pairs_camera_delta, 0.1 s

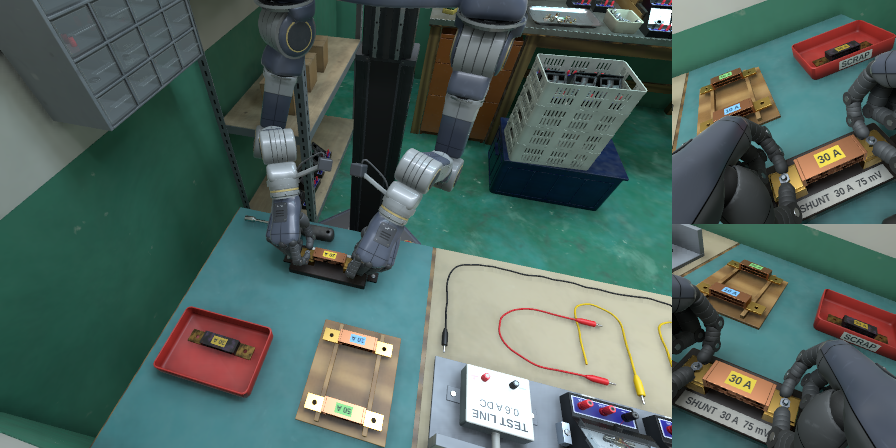R -59 67 727, 36 67 65, -27 74 -61, 3, tips 17 33 106, 20 58 109, 6 43 64, -10 41 57, -22 41 52. L 35 86 710, -35 51 78, 28 -74 61, 4, tips 18 -33 106, 20 -58 108, 6 -44 65, -10 -41 58, -22 -41 52. Base. Camera 633, 0 -64 -77

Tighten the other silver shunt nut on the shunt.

R: position x=+0 y=+0 z=+0 rotation rx=-0.6 ry=-16.4 rz=-19.5 grip=+1 thumb thumb_x=-1 thumb_y=+0 thumb_z=+0 index index_x=+0 index_y=+2 index_z=+0 middle middle_x=+0 middle_y=+0 middle_z=+0 ring ring_x=+0 ring_y=+1 ring_z=+0 little little_x=+1 little_y=-1 little_z=+0 | L: position x=+0 y=+1 z=-1 rotation rx=-0.1 ry=-16.4 rz=-19.5 grip=+1 thumb thumb_x=+0 thumb_y=+0 thumb_z=+0 index index_x=+0 index_y=-1 index_z=+0 middle middle_x=+0 middle_y=+0 middle_z=+0 ring ring_x=+0 ring_y=+0 ring_z=+0 little little_x=+0 little_y=+0 little_z=+0
